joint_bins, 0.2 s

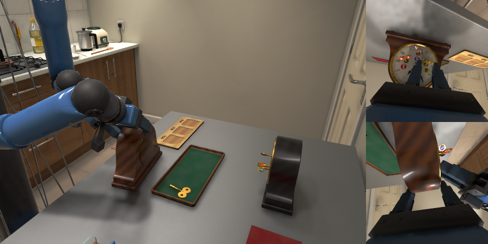R joints -17 17 98 50 -100 -64, 485 82 156, -9 76 -65, -99 -13 0, 65. L joints -37 -16 128 -33 -79 44, 429 101 101, 71 14 -70, -19 98 1, 28. Torso joints 717. Base. Camera 892 -471 493, -38 82 -44, 91 42 0

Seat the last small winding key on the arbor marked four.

128 128 128 128 128 128 156 128 128 128 128 128 128 118 128 128 128 128
